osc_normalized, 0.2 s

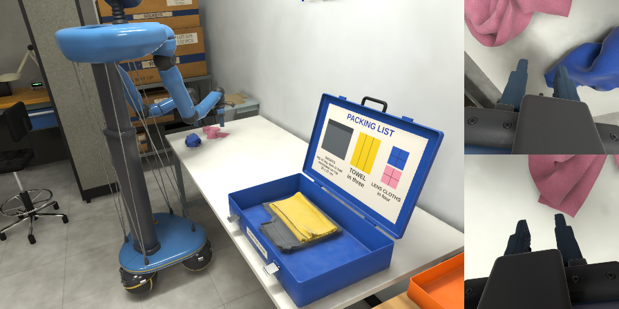R 545 -185 107, 7 4 -100, 79 61 8, 34. L 484 -20 108, 20 3 -98, -95 -24 -20, 36. Base. Camera -1091 -1414 850, 73 52 -43, 55 -83 -7

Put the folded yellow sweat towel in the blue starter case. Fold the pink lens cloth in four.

[0.080, -0.012, -0.043, -0.012, 0.030, 0.176, 0.28, 0.023, -0.079, -0.046, -0.010, 0.064, 0.076, 0.30, 0.000, 0.000, 0.000]
